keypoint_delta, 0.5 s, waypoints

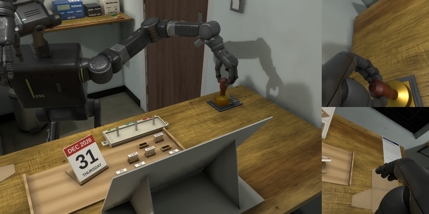R -424 332 766, 0 100 0, 12 0 -99, 96, tips 15 -12 123, 21 106 124, 4 106 125, -13 107 122, -28 104 102. L 269 540 1088, 1 100 0, -73 1 69, 26, tips 16 -25 124, 23 -66 126, 7 -66 125, -10 -43 56, -22 -42 51. Base. Camera 1475, 0 52 85, 100 0 0

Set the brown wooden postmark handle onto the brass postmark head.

R501500500499500499499500499 L502501501532500497463500500t501478493i498514496m500510496r500500500l500500500
